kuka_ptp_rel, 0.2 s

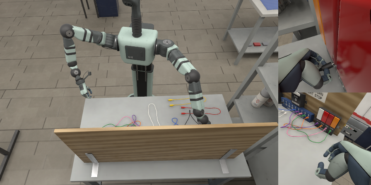R joints 145 39 -28 123 -33 -7 -48, 403 -286 147, -11 41 -91, 97 26 0, 10, tips 14 24 91, 14 55 92, 5 37 62, -8 34 55. L joints 95 41 14 54 28 1 69, 553 616 32, 59 3 -81, 34 -92 21, 2, tips 13 -28 90, 15 -48 92, 5 -38 53, -8 -36 46. Torso joints 827. Base. Camera 1085 257 1247, -57 -15 -81, -21 98 -3

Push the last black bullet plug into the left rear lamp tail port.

R: PTP_REL {A1 -0.09, A2 0.00, A3 0.09, A4 -0.09, A5 0.03, A6 -0.02, A7 0.07}
R: GRIP(10.4)
L: PTP_REL {A1 -0.55, A2 -0.61, A3 0.74, A4 -1.17, A5 0.90, A6 0.23, A7 1.45}
L: GRIP(0.0)
